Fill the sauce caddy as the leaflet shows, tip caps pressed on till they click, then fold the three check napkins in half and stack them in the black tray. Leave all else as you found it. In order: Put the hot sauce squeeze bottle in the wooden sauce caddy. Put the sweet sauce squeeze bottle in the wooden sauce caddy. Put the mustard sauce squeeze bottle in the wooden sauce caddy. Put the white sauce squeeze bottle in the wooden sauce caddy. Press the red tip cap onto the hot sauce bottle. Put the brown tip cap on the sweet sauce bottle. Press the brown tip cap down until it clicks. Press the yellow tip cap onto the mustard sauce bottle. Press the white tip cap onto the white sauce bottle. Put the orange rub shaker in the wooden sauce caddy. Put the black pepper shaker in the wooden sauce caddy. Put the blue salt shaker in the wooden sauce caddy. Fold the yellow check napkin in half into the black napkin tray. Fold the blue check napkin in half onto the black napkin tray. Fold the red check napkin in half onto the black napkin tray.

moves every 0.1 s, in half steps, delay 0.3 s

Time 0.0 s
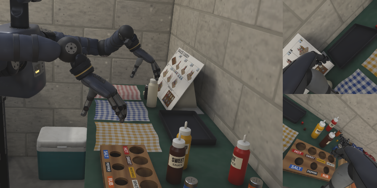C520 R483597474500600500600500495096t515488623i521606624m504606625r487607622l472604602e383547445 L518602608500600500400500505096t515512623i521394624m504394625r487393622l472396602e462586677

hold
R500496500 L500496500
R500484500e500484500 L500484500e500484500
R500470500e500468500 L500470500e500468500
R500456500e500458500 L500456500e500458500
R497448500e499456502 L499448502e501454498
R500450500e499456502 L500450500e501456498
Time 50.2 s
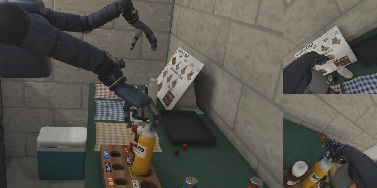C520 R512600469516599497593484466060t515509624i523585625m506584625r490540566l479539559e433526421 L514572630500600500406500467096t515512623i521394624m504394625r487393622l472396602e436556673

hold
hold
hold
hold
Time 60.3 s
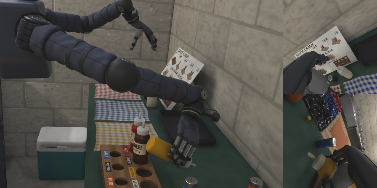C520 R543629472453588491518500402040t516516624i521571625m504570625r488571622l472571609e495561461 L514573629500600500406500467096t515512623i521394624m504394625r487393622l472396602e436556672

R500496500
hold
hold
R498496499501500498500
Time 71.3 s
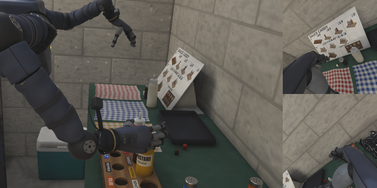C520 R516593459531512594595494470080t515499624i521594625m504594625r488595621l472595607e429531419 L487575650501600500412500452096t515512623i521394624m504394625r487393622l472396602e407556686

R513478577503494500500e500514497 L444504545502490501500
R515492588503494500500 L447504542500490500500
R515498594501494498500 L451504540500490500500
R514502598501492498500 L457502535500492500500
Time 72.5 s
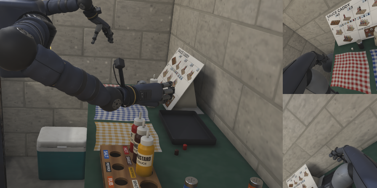C520 R523579508519509598598494481084t515497624i521596625m504596625r488597621l472596607e440540420 L460576672500600500422500437096t515512623i521394624m504394625r487393622l472396602e367544687

R514502598501494498500
R516502596501494498500
R516506596500494500500e583530553
R512512594500494500500e581524559
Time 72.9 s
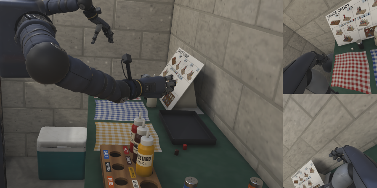C520 R526579530514508599599494486084t515497624i521596625m504596625r488597621l472596607e457548425 L460576672500600500422500437096t515512623i521394624m504394625r487393622l472396602e367544687

R509520591500496500500e576526565
R506532589e570534570
R503544587500500500500e563540575
R500550584e556540577
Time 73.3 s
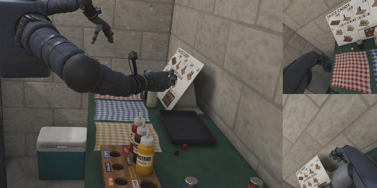C520 R529580551509507599599493491084t515497624i521596625m504596625r488597621l472596607e475554436 L460576672500600500422500437096t515512623i521394624m504394625r487393622l472396602e367544687

R498552583e548542578
R500550584e541544583
R500552584e533546584
R500552584e526544587
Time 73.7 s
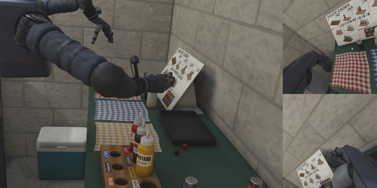C520 R530589570508507599599493492084t515497624i521596625m504596625r488597621l472596607e489562452 L460576672500600500422500437096t515512623i521394624m504394625r487393622l472396602e367544687

R501552582e520542587
R501550580
R499548576
R500540568
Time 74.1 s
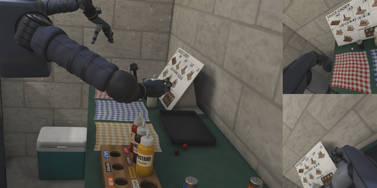C520 R530600588509507599599493492084t515497624i521596625m504596625r488597621l472596607e496572470 L460576672500600500422500437096t515512623i521394624m504394625r487393622l472396602e367544687

R500536558
R500530548
R499526540
R501518528
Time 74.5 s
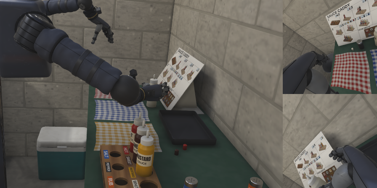C520 R530610605508507599599493492084t515497624i521596625m504596625r488597621l472596607e498580487 L460576672500600500422500437096t515512623i521394624m504394625r487393622l472396602e367544687

R500512520
R500506510
hold
hold
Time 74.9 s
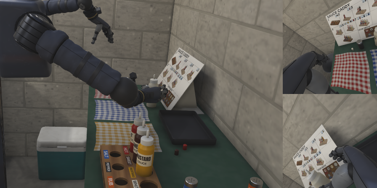C520 R530616614509507599599493492084t515497624i521596625m504596625r488597621l472596607e496585497 L460576672500600500422500437096t515512623i521394624m504394625r487393622l472396602e367544687

R498500499
hold
hold
R500502500
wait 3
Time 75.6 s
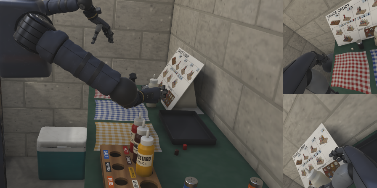C520 R530617615509507599599493492084t515497624i521596625m504596625r488597621l472596607e496585498 L460576672500600500422500437096t515512623i521394624m504394625r487393622l472396602e367544687

R501502506t500503500i500498500m500499500r500498500l500501500
R501506511t500510501i499495501m500498500
R501510518t500504500i500498500m500499500
R503512525t500499500m500499500
R502516532
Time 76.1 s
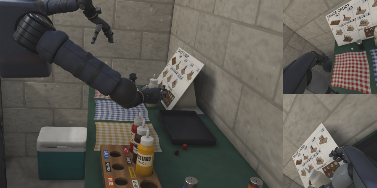C520 R530617615509507599599493492083t515498624i521596625m504596625r488597621l472596607e496586499 L460576672500600500422500437096t515512623i521394624m504394625r487393622l472396602e367544687

R503518538t500497500i500501500l500499500
R502520542
R504520544r500498500
R502518545t500507500i500496500m500498500l500499501
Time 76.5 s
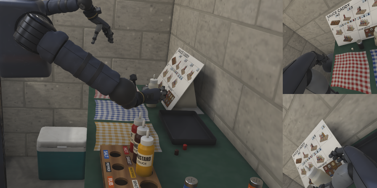C520 R530620621509507599599493492078t515501625i521593625m504595625r488595621l472596606e495588505 L460576672500600500422500437096t515512623i521394624m504394625r487393622l472396602e367544687

R502514545t500502500i500498500
R504510544t500509501i500496501m500497500
R505508539t500498500i500501500m500499500
R504506534
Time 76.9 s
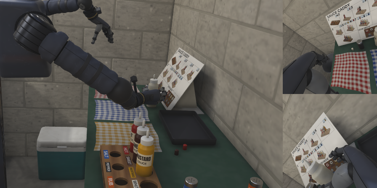C520 R531624630509507599599493492078t515501625i521593626m504594625r488594621l472595607e492590515 L460576672500600500422500437096t515512623i521394624m504394625r487393622l472396602e367544687

R502504527
R501502518
R500502513
hold
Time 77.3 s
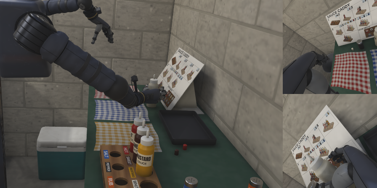C520 R532626639509507599599493492074t515503625i521592626m504592625r488593621l472594607e488591525 L460576672500600500422500437096t515512623i521394624m504394625r487393622l472396602e367544687

R502500501
hold
hold
Rt500503500i500497500m500496500r500495500l500496501
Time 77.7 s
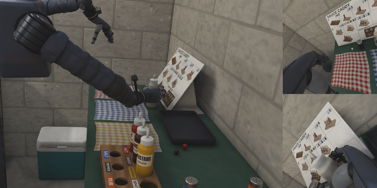C520 R532626642509507599599493492076t515502625i521593626m504592625r488593621l472594607e486591529 L460576672500600500422500437096t515512623i521394624m504394625r487393622l472396602e367544687

Ri500496500m500495500l500496502
Rt500503500i500496500m500495500r500494500l500495501
Rt500503500i500496500m500495500r500495500l500493501
Rt500503500i500496500m500495500r500495500
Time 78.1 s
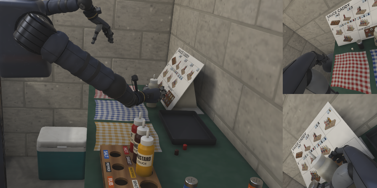C520 R532627642509507599599493492072t515503625i521591626m504590625r488591621l472591608e486591529 L460576672500600500422500437096t515512623i521394624m504394625r487393622l472396602e367544687

Rt500503500i500496500m500495500r500495500l500495500
Rt500503500i500496500m500495500r500495500l500496500
Rt500504500i500495500m500495500r500495500l500496500
Rt500504500i500495500m500495500r500495500l500496500
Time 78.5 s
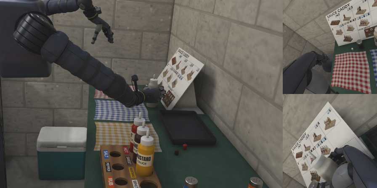C520 R532627642509507599599493492063t515506625i521586626m504584625r488584621l472584609e486591529 L460576672500600500422500437096t515512623i521394624m504394625r487393622l472396602e367544687

Rt500504500i500495500m500495500r500495500l500496500
Rt500504500i500495500m500495500r500495500l500496500
Rt500504500i500495500m500495500r500495500l500496500
Rt500505500i500495500m500495500r500495500l500496500
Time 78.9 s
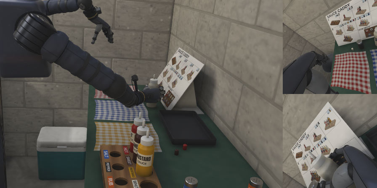C520 R532627642509507599599493492053t515511625i521580626m504577625r488578621l472578609e486591529 L460576672500600500422500437096t515512623i521394624m504394625r487393622l472396602e367544687

Rt500499500i500494500m500499500r500495500l500496500
Ri500494500r500501500l500495500
Rt500503500i500499500m500499500r499500500
Rt501516498i500496499m500496499r500499500
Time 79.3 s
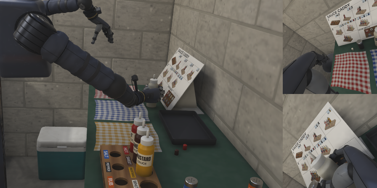C520 R532627642509507599599493492045t515513625i521574626m504572626r488572622l472573609e486591529 L460576672500600500422500437096t515512623i521394624m504394625r487393622l472396602e367544687

Rt502527495i499490497m500493498r500497499
Rt502532493i499486496m500491497r501496499l501498500
Rt501529493i499485496
R500500500t501530493i500483496m500490497l501497499
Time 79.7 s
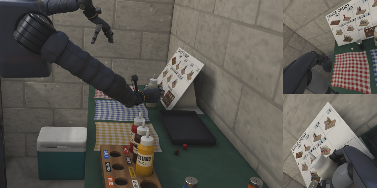C520 R532627642509507599599493492043t515514624i521572626m504572626r487572622l472570609e486591529 L460576672500600500422500437096t515512623i521394624m504394625r487393622l472396602e367544687

hold
Rr500496499
Rl500499500
hold
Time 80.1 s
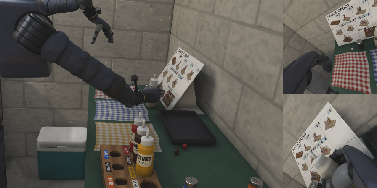C520 R532626642509507599599493492040t516516624i521571625m504571625r488571621l472568609e486591529 L460576672500600500422500437096t515512623i521394624m504394625r487393622l472396602e367544687

hold
R500494497
R500486497
R501472498
R498460499t500530493i499485496l501498500
R498450496
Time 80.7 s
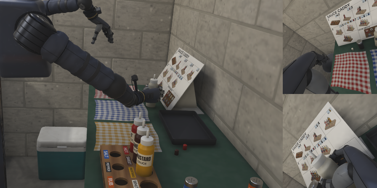C520 R532626642509507599599493492040t516515624i521571625m504570625r488571621l472568609e487591529 L460576672500600500422500437096t515512623i521394624m504394625r487393622l472396602e367544687

R498444493e527472478
R500438487
R500436474
R499440453
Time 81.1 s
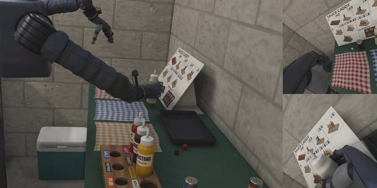C520 R532619641509507599599493491040t515516624i520571625m504570625r487571621l472568609e490588525 L460576672500600500422500437096t515512623i521394624m504394625r487393622l472396602e367544687

R498446435e535458430
R499454418e535448420
R499460408e527452414
R499464405t499530492e521448412
